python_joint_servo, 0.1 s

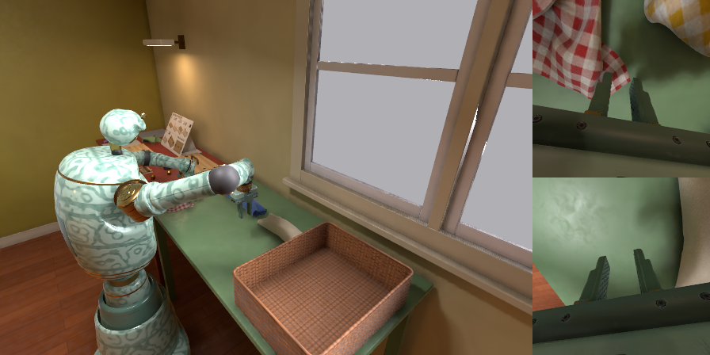R joints 130 46 -127 107 -99 85 -63, 486 -255 148, 0 -1 -100, 100 1 0, 33. L joints 71 47 -76 116 106 -113 14, 428 201 27, 0 1 -100, 100 1 0, 24. Torso joints 283. Base. Camera -78 -1149 819, 55 72 -43, 80 -61 0
right.servo_j([2.262, 0.799, -2.217, 1.862, -1.724, 1.483, -1.108])
right.gripper.move(0.033)
left.servo_j([1.237, 0.825, -1.320, 2.033, 1.858, -1.975, 0.244])
left.gripper.move(0.024)
torso.move(0.283)
base.move(0.000, 0.000, 0.000)

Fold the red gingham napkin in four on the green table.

left.servo_j([1.264, 0.817, -1.319, 2.016, 1.892, -1.991, 0.244])
left.gripper.move(0.031)
